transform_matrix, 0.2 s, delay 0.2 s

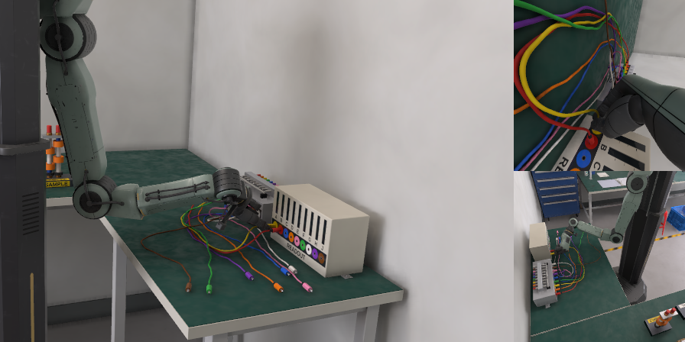R 510 -330 49, 68 -44 -59, 45 88 -13, 0, tips 20 46 149, 23 62 150, 8 54 76, -14 51 67. Base. Camera -919 -1265 663, 80 54 -26, 58 -81 8
matrix: -0.575 0.454 0.681 0.510 0.180 0.882 -0.436 -0.330 -0.798 -0.127 -0.589 0.049; gripper: 0.000; thumb: 0.020 0.046 0.149; index: 0.023 0.062 0.150; middle: 0.008 0.054 0.076; ring: -0.014 0.051 0.067
base: 0.000 0.000 0.000

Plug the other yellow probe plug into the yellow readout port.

matrix: -0.574 0.452 0.683 0.508 0.178 0.883 -0.435 -0.328 -0.800 -0.128 -0.587 0.050; gripper: 0.001; thumb: 0.022 0.070 0.140; index: 0.026 0.039 0.140; ring: -0.014 0.052 0.067
